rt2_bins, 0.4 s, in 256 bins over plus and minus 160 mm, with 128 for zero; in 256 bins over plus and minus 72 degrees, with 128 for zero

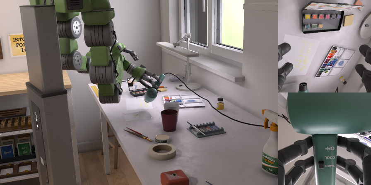R 484 1 153, 63 -55 -56, 27 82 -50, 29, tips 19 -22 146, 18 23 146, -18 23 146, -18 -22 146. L 517 381 208, 43 -27 -86, 89 -3 45, 109, tips 19 63 147, 18 -62 147, -18 -63 146, -18 63 147. Base. Camera -527 -1574 649, 48 84 -27, 86 -51 -5

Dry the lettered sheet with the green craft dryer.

0 134 140 128 128 128 128 226 128 128 128 128 128 128 128 128 128 128 128 128 128 128 128 128 128 128 35 128 128 128 128 128 128 128 128 128 128 128 128 128 128 128
